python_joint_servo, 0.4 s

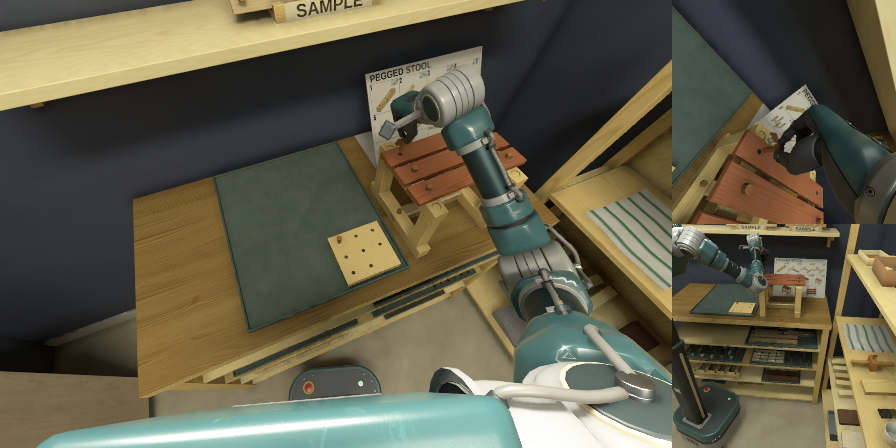R joints 37 33 -23 105 29 -84 3, 617 -206 1142, 16 -22 -96, 94 34 8, 1, tips 15 35 124, 16 57 125, 6 45 63, -10 42 56, -22 42 51. Torso joints 879. Base. Head -4 59. Camera 121 -9 1585, 51 -3 -86, -7 -100 0
arm.servo_j([0.652, 0.581, -0.395, 1.833, 0.505, -1.463, 0.049])
arm.gripper.move(0.001)
arm.move_thumb(0.015, 0.035, 0.124)
arm.move_index(0.016, 0.057, 0.125)
arm.move_middle(0.006, 0.045, 0.063)
arm.move_ring(-0.010, 0.042, 0.056)
arm.move_little(-0.022, 0.042, 0.051)
torso.move(0.879)
base.move(0.000, 0.000, 0.000)
head.move(-0.071, 1.029)

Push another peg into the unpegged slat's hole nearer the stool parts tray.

arm.servo_j([0.664, 0.574, -0.409, 1.812, 0.508, -1.486, 0.044])
arm.gripper.move(0.000)
arm.move_thumb(0.019, 0.066, 0.109)
arm.move_index(0.022, 0.026, 0.109)
arm.move_middle(0.006, 0.044, 0.063)
arm.move_ring(-0.010, 0.042, 0.057)
arm.move_little(-0.021, 0.041, 0.051)
